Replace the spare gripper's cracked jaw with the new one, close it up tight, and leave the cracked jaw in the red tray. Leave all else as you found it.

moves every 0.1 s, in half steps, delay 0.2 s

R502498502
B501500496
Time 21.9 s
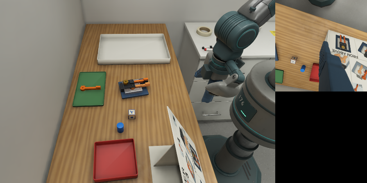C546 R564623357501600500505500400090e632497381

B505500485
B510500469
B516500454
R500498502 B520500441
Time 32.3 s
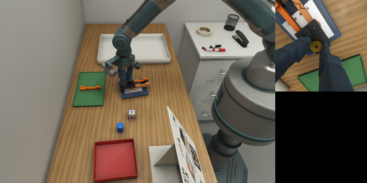C546 R490670423500600500446500416023e557538413

R518496498502372500500
R518496502502380500514
R514496503502422500510
R510496502503468499500
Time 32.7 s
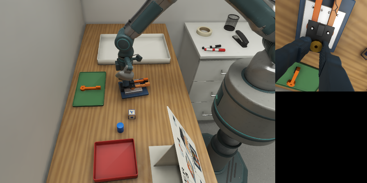C546 R492670422499600499532500405023e558536413

hold
R502498501500500500500
hold
hold
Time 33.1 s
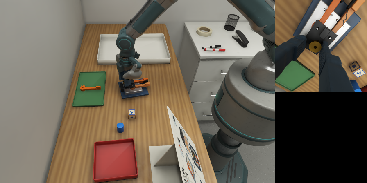C546 R494670422500600500554500416033e559535413

hold
R498496496500550500500
R490494494500600500500
R487494496500628500500
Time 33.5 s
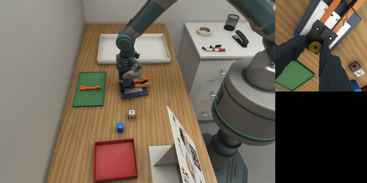C546 R494670422500600500552500415033e559535413

R485496500498628500500
R486496508498628502500
R488498513498628502500
R493498514500630500500
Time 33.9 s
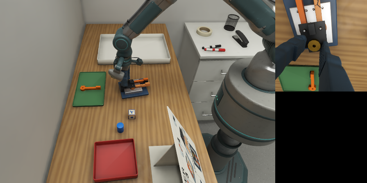C546 R490670422500600500469500405033e557537412

R497498515500630500500
R499496517500628500500
R502496519499628502500
R506496518500628502500
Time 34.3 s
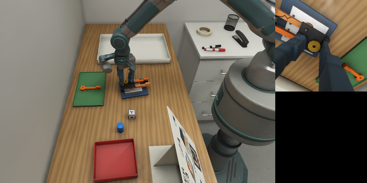C546 R489670424500600500406500466033e557539413

R510498516500628502500
R513498512500628500500
R517502508500620500481
R514502505500578500500
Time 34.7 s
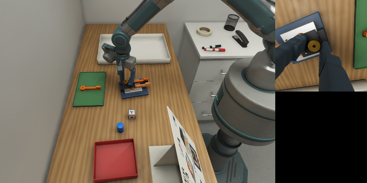C546 R489670428500600500414500552033e557538415

R509500502500532500500
hold
hold
hold
